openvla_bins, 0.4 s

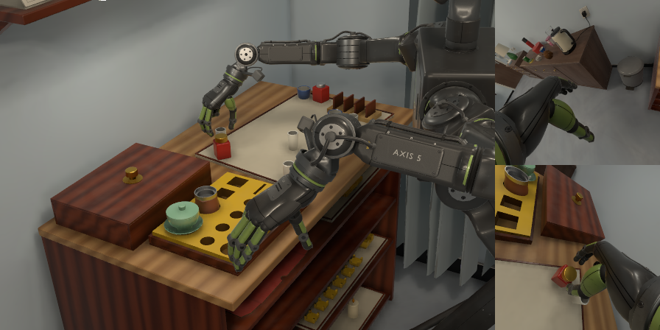R -77 -105 1952, 5 88 48, -88 26 -38, 51, tips 15 14 124, 23 80 126, 6 80 125, -10 40 66, -22 39 59. L 39 135 1097, 6 87 49, 97 -15 16, 96, tips 15 12 123, 21 -106 124, 4 -106 125, -13 -107 122, -28 -104 102. Base. Camera 1750, -6 -87 -49

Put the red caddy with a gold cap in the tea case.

126 128 128 128 128 128 135 128 128 128 128 128 128 128 128 128 128 128 128 128 128 128 128 128 128 128 128 128 255 128 128 128 128 128 128 128 128 128 128 128 128 128 128 128 128 128 128
